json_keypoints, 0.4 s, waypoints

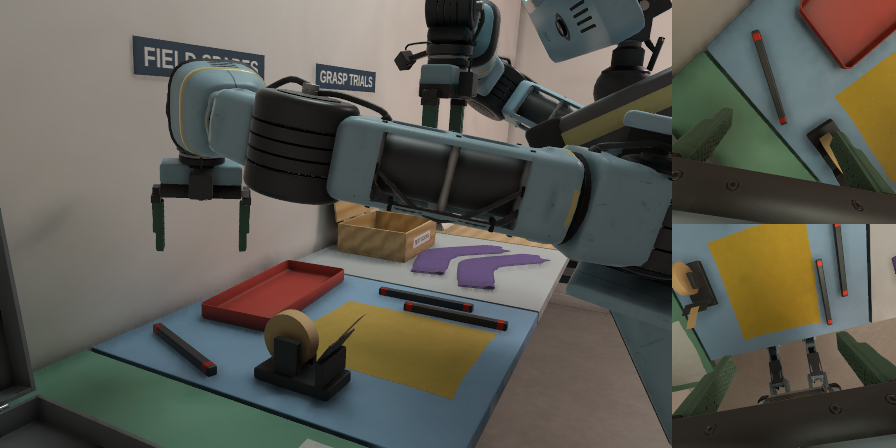R 374 -27 1137, 0 0 -100, 0 -100 0, 110. L 643 235 989, 8 -7 -99, -76 -65 -2, 107. Base. Camera 77 844 1199, 48 -85 -21, -87 -49 4
{"right": {"points": [374.2, -26.4, 1257.4, 374.3, 38.2, 1137.2, 374.2, -91.8, 1137.6]}, "left": {"points": [633.6, 242.9, 1107.9, 594.7, 193.7, 987.4, 691.6, 276.3, 989.7]}, "base": [0.0, 0.0, 0.000]}

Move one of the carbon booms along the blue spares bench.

{"right": {"points": [397.6, -81.8, 1181.8, 396.9, -39.2, 1061.7, 398.3, -125.0, 1062.0]}, "left": {"points": [652.4, 242.3, 1052.7, 648.6, 207.2, 933.5, 685.7, 261.1, 934.4]}, "base": [-0.1, -0.2, 0.000]}
